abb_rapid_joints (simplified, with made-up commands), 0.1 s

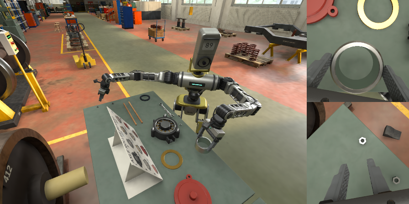R joints 127 101 -109 72 -120 89 49, 269 -757 109, 7 -40 -91, -99 -16 0, 32. L joints 90 20 -73 70 -92 88 -10, 565 56 147, 16 -26 -95, -86 -51 0, 87. Torso joints 358. Base. Camera 1127 -95 774, -79 -19 -58, -24 97 0
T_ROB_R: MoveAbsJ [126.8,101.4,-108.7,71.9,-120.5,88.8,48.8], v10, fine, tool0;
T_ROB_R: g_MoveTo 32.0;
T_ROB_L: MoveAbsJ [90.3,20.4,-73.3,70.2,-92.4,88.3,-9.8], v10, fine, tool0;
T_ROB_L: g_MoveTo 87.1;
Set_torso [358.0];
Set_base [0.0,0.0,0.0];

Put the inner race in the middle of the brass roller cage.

T_ROB_R: MoveAbsJ [124.9,97.5,-109.2,59.2,-118.2,83.1,42.7], v600, fine, tool0;
T_ROB_L: MoveAbsJ [90.5,16.8,-73.8,76.8,-93.0,88.0,-1.2], v400, fine, tool0;
T_ROB_L: g_MoveTo 78.5;
